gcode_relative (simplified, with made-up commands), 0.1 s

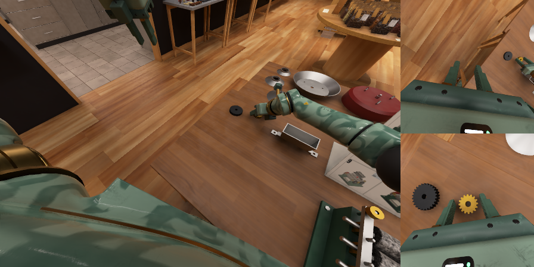R 690 -49 837, 49 28 -82, 48 -88 -1, 56. L 522 373 1148, 34 0 -94, 17 -98 6, 35. Base. Camera 150 29 1319, 53 23 -82, 40 -92 0

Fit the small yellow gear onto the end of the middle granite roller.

T1 G91 G1 X0.4 Y0.4 Z0.1 A0.0 B0.0 C0.0 S15.9
